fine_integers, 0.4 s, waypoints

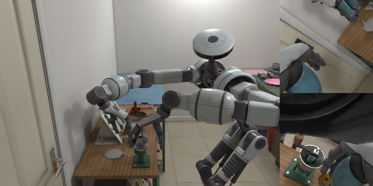R 742 181 1032, 0 0 -100, -96 28 0, 22, tips 22 37 153, 34 78 154, 9 79 154. L 633 431 1079, 10 25 -96, -91 42 1, 119, tips 22 13 151, 30 -130 153, 6 -130 155. Base. Camera 791 1395 1683, -13 -93 -33, -99 15 -3
74168,18144,103159,18842,-25096,-5,2169,2192,3664,15266,3403,7823,15402,863,7923,15445,63342,43087,107859,-15655,24541,2268,11900,2181,1326,15148,3009,-13010,15343,567,-13041,15460,0,0,0

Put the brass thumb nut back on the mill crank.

65075,17733,103767,22341,-21931,80,740,2288,5537,14684,3285,7045,15241,882,7033,15145,63282,43081,107880,-15656,24544,2262,11840,2184,1340,15143,3004,-13020,15351,576,-12988,15450,3,-15,-1
